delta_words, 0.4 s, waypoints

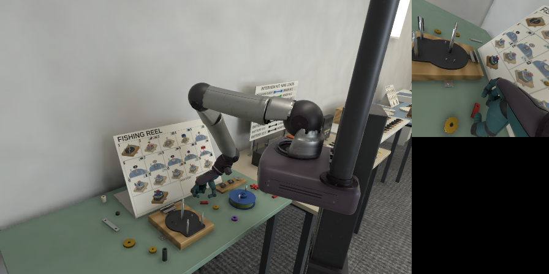R 29 701 1068, 1 100 -10, -100 0 -8, 22, tips 16 21 108, 17 72 108, 6 43 73, -10 40 65, -21 39 59. Base. Camera 732, 2 35 94, 100 -6 0

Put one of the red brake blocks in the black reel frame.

R right 2 down 10 away 3 ccw 1 open 7t500496499i499505500m500500502r500500500l500500500 B500500500
